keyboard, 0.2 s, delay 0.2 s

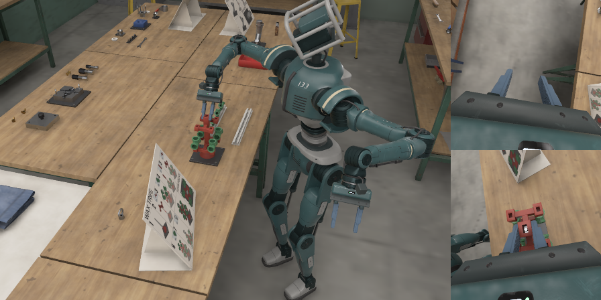R -73 1064 1675, -14 82 -56, -97 0 25, 24. L 364 948 900, -15 86 -48, -96 -1 28, 54. Base. Camera 1283, 1 60 80, 100 -1 0

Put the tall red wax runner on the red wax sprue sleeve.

R> f2 x24
